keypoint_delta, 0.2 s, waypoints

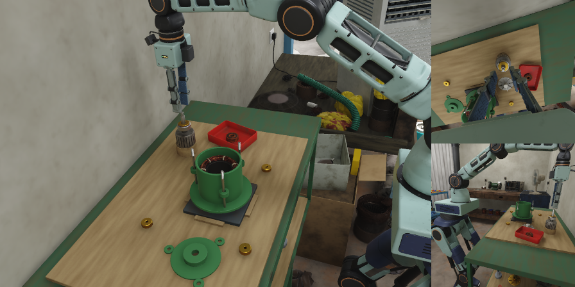R -134 495 931, 0 100 0, 37 0 93, 36. Base. Camera 683, -4 57 82, 100 7 0

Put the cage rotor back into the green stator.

R500509501500501499500501499 B500500500
